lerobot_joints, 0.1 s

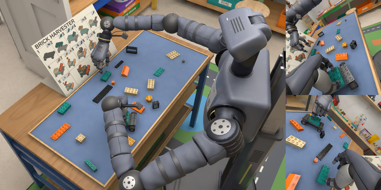R joints 80 33 -79 51 114 -74 -69, 655 -210 825, 0 0 -100, 15 99 0, 28, tips 15 17 125, 15 77 126, 6 44 74, -10 40 66, -22 39 59. L joints 66 37 -70 104 89 -65 -18, 467 39 815, -9 -1 -100, -17 98 0, 22, tips 15 -22 124, 15 -72 125, 6 -45 63, -11 -42 56, -22 -41 51. Torso joints 567. Base. Camera 191 772 1859, 17 -63 -76, -97 -25 0
{"right_j1.pos": 80.1, "right_j2.pos": 33.0, "right_j3.pos": -78.7, "right_j4.pos": 51.1, "right_j5.pos": 114.0, "right_j6.pos": -74.2, "right_j7.pos": -68.9, "right_grip.pos": 30, "right_thumb_x.pos": 15.1, "right_thumb_y.pos": 16.9, "right_thumb_z.pos": 124.7, "right_index_x.pos": 15.2, "right_index_y.pos": 76.9, "right_index_z.pos": 125.6, "right_middle_x.pos": 5.9, "right_middle_y.pos": 43.7, "right_middle_z.pos": 74.2, "right_ring_x.pos": -9.7, "right_ring_y.pos": 40.5, "right_ring_z.pos": 66.2, "right_little_x.pos": -21.5, "right_little_y.pos": 39.2, "right_little_z.pos": 59.2, "left_j1.pos": 65.8, "left_j2.pos": 37.4, "left_j3.pos": -70.2, "left_j4.pos": 104.3, "left_j5.pos": 88.5, "left_j6.pos": -65.1, "left_j7.pos": -18.4, "left_grip.pos": 22, "left_thumb_x.pos": 15.2, "left_thumb_y.pos": -21.5, "left_thumb_z.pos": 124.3, "left_index_x.pos": 15.1, "left_index_y.pos": -71.6, "left_index_z.pos": 124.6, "left_middle_x.pos": 6.1, "left_middle_y.pos": -44.5, "left_middle_z.pos": 63.3, "left_ring_x.pos": -10.5, "left_ring_y.pos": -42.5, "left_ring_z.pos": 56.4, "left_little_x.pos": -21.9, "left_little_y.pos": -41.4, "left_little_z.pos": 51.2, "t1.pos": 567.2, "forward.pos": 0.0, "left.pos": 0.0, "turn_left.pos": 0.0}

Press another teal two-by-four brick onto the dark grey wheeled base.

{"right_j1.pos": 80.1, "right_j2.pos": 32.2, "right_j3.pos": -78.7, "right_j4.pos": 49.4, "right_j5.pos": 114.1, "right_j6.pos": -74.7, "right_j7.pos": -69.6, "right_grip.pos": 30, "right_thumb_x.pos": 15.0, "right_thumb_y.pos": 16.9, "right_thumb_z.pos": 124.7, "right_index_x.pos": 15.1, "right_index_y.pos": 76.6, "right_index_z.pos": 125.6, "right_middle_x.pos": 5.7, "right_middle_y.pos": 43.8, "right_middle_z.pos": 74.1, "right_ring_x.pos": -9.7, "right_ring_y.pos": 40.5, "right_ring_z.pos": 66.3, "right_little_x.pos": -21.1, "right_little_y.pos": 39.4, "right_little_z.pos": 58.4, "left_j1.pos": 64.0, "left_j2.pos": 37.1, "left_j3.pos": -71.1, "left_j4.pos": 102.8, "left_j5.pos": 87.8, "left_j6.pos": -63.9, "left_j7.pos": -19.9, "left_grip.pos": 7, "left_thumb_x.pos": 16.1, "left_thumb_y.pos": -33.0, "left_thumb_z.pos": 122.4, "left_index_x.pos": 16.0, "left_index_y.pos": -63.2, "left_index_z.pos": 123.1, "left_middle_x.pos": 6.0, "left_middle_y.pos": -44.5, "left_middle_z.pos": 63.7, "left_ring_x.pos": -10.7, "left_ring_y.pos": -42.7, "left_ring_z.pos": 56.7, "left_little_x.pos": -21.5, "left_little_y.pos": -41.4, "left_little_z.pos": 51.0, "t1.pos": 566.1, "forward.pos": 0.0, "left.pos": 0.0, "turn_left.pos": 0.0}
